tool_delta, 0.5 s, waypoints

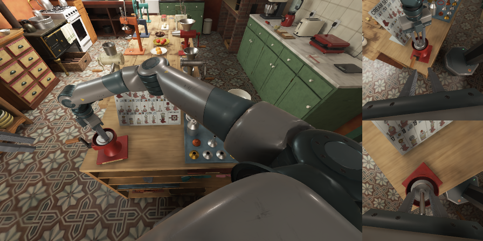R -403 600 392, 0 100 -1, 78 -1 -62, 44. L -578 468 262, 40 86 30, 60 0 -80, 36. Base. Head -32 50. Camera 1599, 0 77 63, 100 0 0

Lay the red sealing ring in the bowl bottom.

R503505358500500500500 L500500500 B500500500 E500500
